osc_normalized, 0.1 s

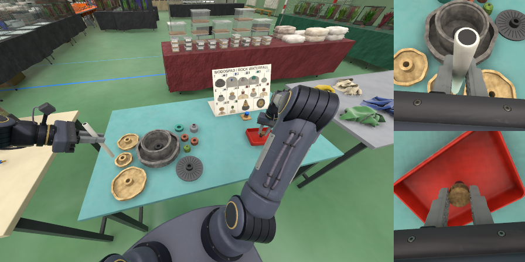R 378 -566 50, 0 0 -100, 69 72 0, 25. L 477 193 225, 19 -74 -64, -97 -25 0, 15. Base. Head -21 47. Camera 46 -30 607, 63 -25 -73, -37 -93 0

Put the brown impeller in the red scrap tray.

[0.001, -0.002, -0.007, 0.000, 0.000, 0.000, 0.17, 0.000, 0.000, 0.000, 0.000, 0.000, 0.000, 0.97, 0.000, 0.000, 0.000, 0.000, 0.000]
